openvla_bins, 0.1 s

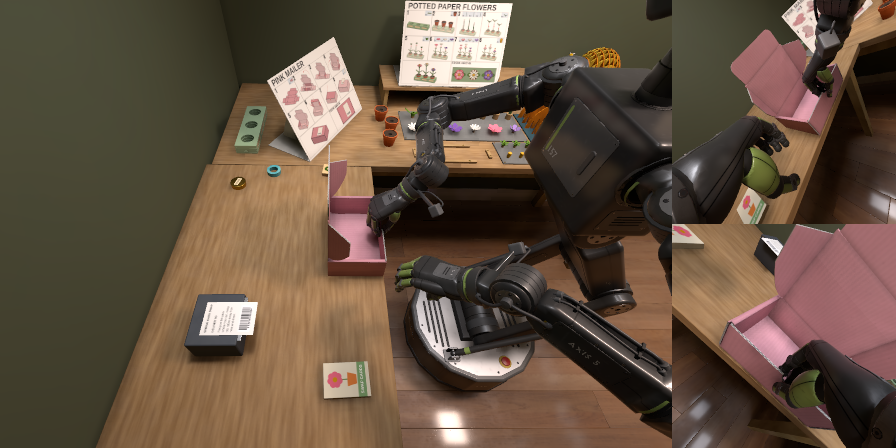R 127 19 894, -2 62 78, -98 13 -12, 0, tips 18 40 124, 23 53 126, 3 51 125, -12 48 121, -27 49 109. L 181 136 682, -15 54 83, 76 59 -25, 43, tips 15 -18 125, 21 -76 126, 4 -76 125, -12 -77 122, -28 -79 110. Base. Camera 1533, 2 -63 -77

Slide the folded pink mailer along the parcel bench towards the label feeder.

129 128 128 128 128 128 0 128 128 128 128 128 128 128 128 128 128 128 128 128 128 128 129 128 128 128 128 128 113 128 128 128 128 128 128 128 128 128 128 128 128 128 128 128 130 127 128
